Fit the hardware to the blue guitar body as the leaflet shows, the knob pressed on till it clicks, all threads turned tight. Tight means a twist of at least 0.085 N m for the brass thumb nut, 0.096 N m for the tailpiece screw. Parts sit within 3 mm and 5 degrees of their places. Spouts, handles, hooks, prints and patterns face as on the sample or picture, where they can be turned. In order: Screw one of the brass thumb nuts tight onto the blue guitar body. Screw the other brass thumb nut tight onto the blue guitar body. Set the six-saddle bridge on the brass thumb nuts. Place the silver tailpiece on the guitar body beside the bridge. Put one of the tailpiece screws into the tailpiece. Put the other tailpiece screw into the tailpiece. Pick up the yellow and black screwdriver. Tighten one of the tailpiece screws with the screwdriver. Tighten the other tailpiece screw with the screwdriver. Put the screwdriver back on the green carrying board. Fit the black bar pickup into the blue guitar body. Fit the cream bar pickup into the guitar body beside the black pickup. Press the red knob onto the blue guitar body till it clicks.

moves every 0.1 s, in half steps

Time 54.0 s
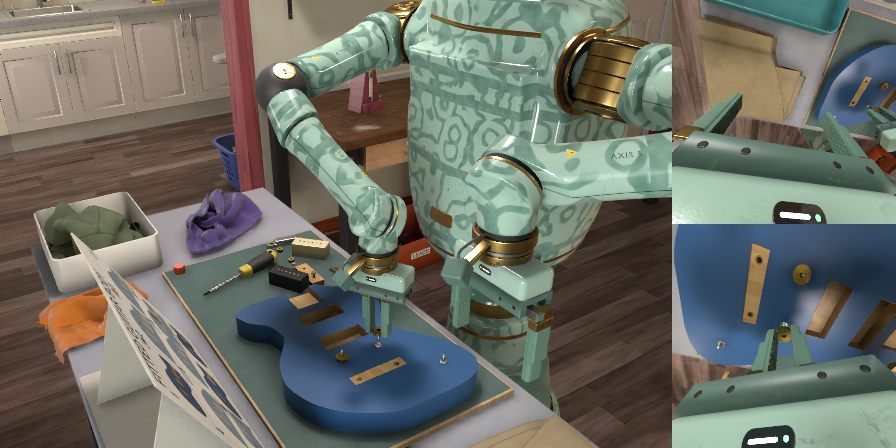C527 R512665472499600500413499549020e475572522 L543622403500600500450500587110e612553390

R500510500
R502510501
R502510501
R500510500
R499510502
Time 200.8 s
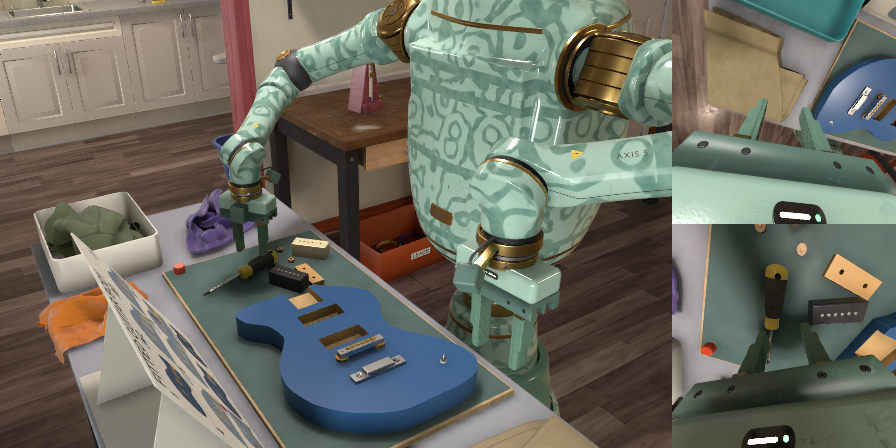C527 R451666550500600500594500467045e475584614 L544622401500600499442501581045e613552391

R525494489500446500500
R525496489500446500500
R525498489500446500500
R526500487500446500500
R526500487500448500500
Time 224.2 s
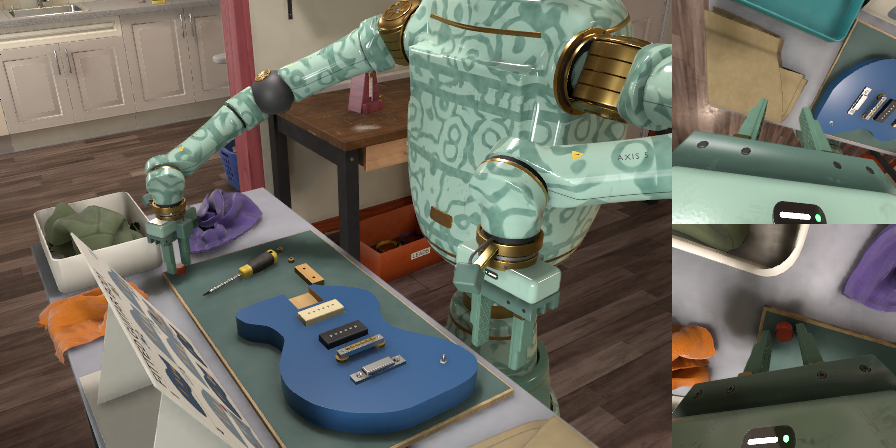C527 R407680559500600500550500587034e465590588 L544622401500600499442501581045e614554391

hold
hold
hold
R500500500500500500466
hold
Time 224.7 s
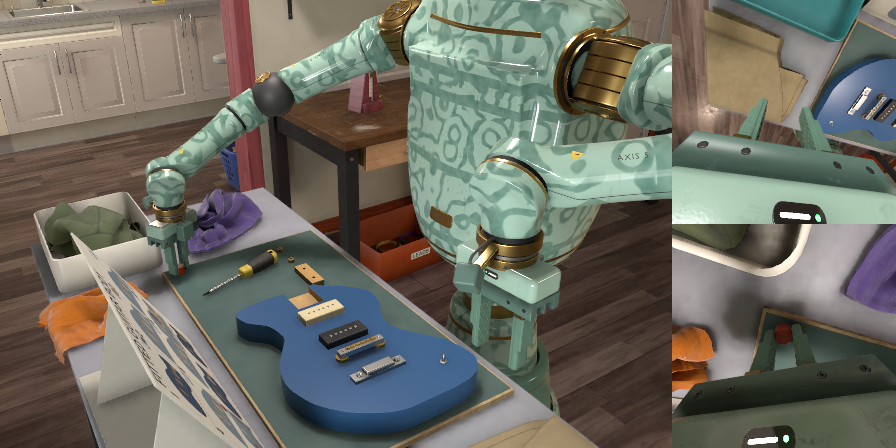C527 R407681559500600500550500587023e465591587 L544622401500600499442501581045e614554391

hold
hold
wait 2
R502472501
R503442499
R510420494500498500500
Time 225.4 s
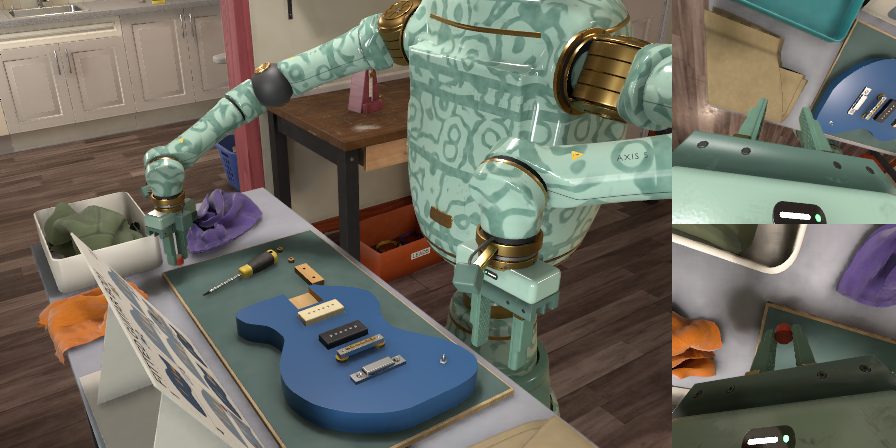C527 R408673559499600500550500587023e464587591 L544622401500600499442501581045e614554391

R522412485500494500500
R547430467498490499500
R570456450499486497500
R582480441501482498500
R587494437501480498500
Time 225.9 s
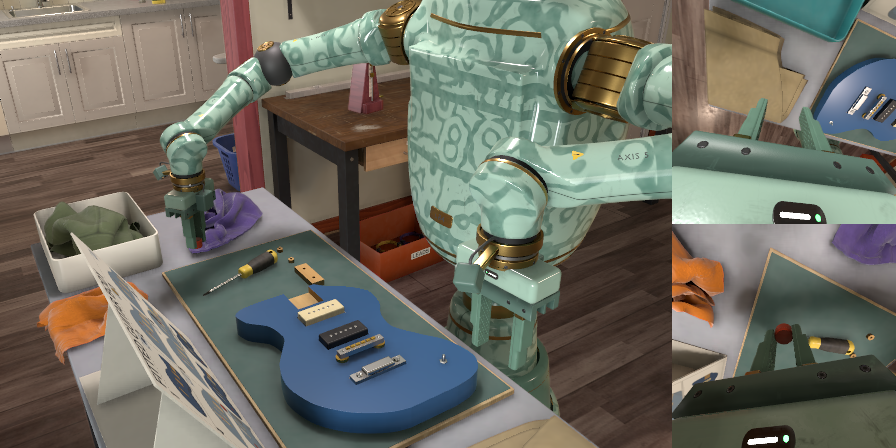C527 R424660547499600501538500592023e465578602 L544622401500600499442501581045e614554391

R588500435498480499500
R585500436498480499500
R587500437501480498500
R587500437501480498500
R585500436498480499500
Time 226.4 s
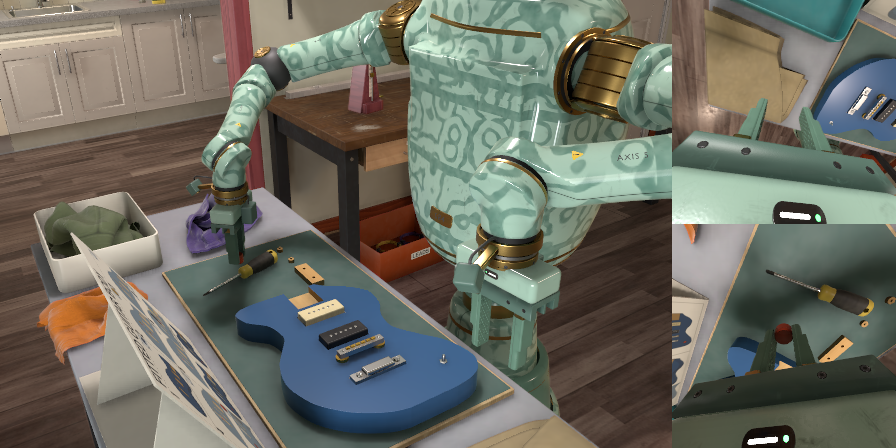C527 R447660529499600501520499598023e464580597 L544622401500600499442501581045e614554391

R585500436498482499500
R586500438500482500500
R586500438500480500500
R584498437501480498500
R584500437501480498500e498524435
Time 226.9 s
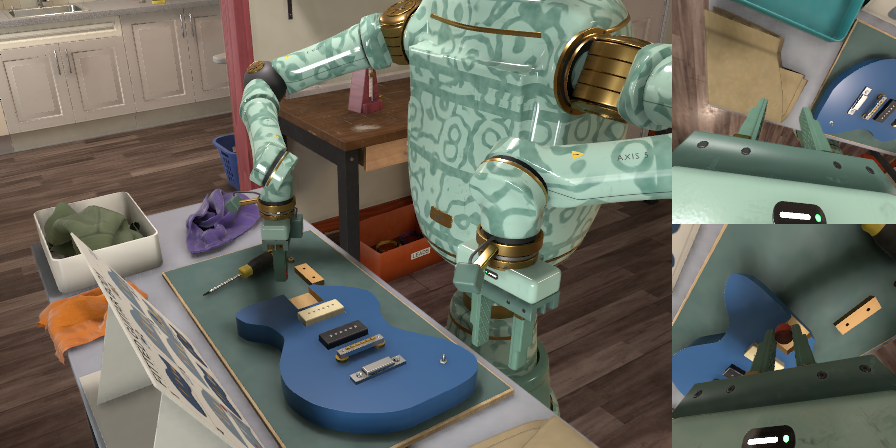C527 R471660512499600501501499600023e461584583 L544622401500600499442501581045e614554391

R584500437498480499500
R586500438498482499500
R584500437500482500500
R584500437500480500500
R584498437500480500500
